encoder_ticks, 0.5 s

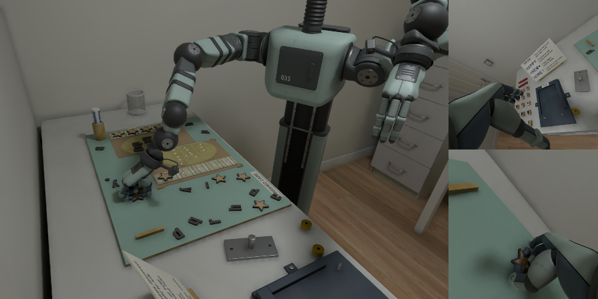R joints 93 17 49 59 51 15 -7, 651 -250 7, 0 0 -100, 82 -57 0, 11, tips 14 22 90, 15 55 91, 5 37 59, -8 34 52. L joints 153 52 53 105 70 -11 -40, 504 296 347, 0 0 -100, -100 0 0, 81, tips 13 10 103, 18 -89 104, 3 -89 105, -11 -90 102. Torso joints 747. Base. Camera 1115 298 584, -75 -43 -50, -52 85 5
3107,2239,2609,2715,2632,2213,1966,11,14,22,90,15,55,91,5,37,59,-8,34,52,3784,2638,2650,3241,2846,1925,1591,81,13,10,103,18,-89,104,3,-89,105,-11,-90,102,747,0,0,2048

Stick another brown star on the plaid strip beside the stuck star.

3141,2249,2615,2745,2656,2207,1972,0,15,27,88,15,50,89,5,37,55,-8,34,49,3784,2638,2650,3241,2846,1925,1591,81,13,10,103,18,-89,104,3,-89,105,-11,-90,102,747,0,0,2048
